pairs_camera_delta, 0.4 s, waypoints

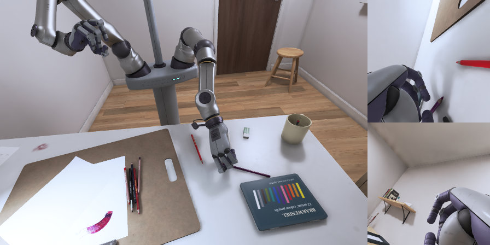R -244 -247 574, 81 58 -10, 25 -49 -83, 0, tips 17 35 113, 24 67 114, 5 37 98, -11 30 88. L 170 153 624, 60 75 28, 24 -50 83, 0, tips 17 -35 113, 25 -67 114, 6 -37 99, -11 -31 88. Camera 542, -9 -76 -64

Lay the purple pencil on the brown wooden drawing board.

R: grip=+1 thumb thumb_x=+0 thumb_y=+0 thumb_z=+0 index index_x=+0 index_y=+0 index_z=+0 middle middle_x=+0 middle_y=-1 middle_z=+0 ring ring_x=+0 ring_y=+0 ring_z=+0 | L: position x=+0 y=+4 z=+4 rotation rx=-0.1 ry=-0.7 rz=-0.7 grip=+1 thumb thumb_x=+0 thumb_y=+0 thumb_z=+0 index index_x=+0 index_y=+0 index_z=+0 middle middle_x=+0 middle_y=+0 middle_z=+0 ring ring_x=+0 ring_y=+0 ring_z=+0
